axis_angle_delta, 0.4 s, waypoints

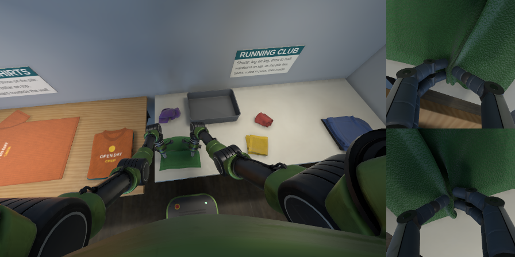R 467 -57 817, 3 -1 -100, 92 -38 3, 5, tips 0 -10 141, 12 12 144, -12 12 144. L 478 155 817, 3 1 -100, -95 -30 -3, 6, tips 0 10 141, 12 -13 144, -12 -13 144. Base. Camera 98 -7 1815, 48 -5 -87, -11 -99 0

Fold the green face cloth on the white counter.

right position: 0.0 0.0 -0.1; rotation: -0.16 0.98 -0.11 0.1; gripper: 3.5; thumb: 0.0 -1.7 0.4; index: 0.0 1.3 0.2; middle: 0.0 1.4 0.3
left position: 0.0 0.0 -0.1; rotation: 0.02 0.99 0.16 0.1; gripper: 3.5; thumb: 0.0 1.7 0.4; index: 0.0 -1.4 0.2; middle: 0.0 -1.4 0.2
base: 0.0 0.0 0.0
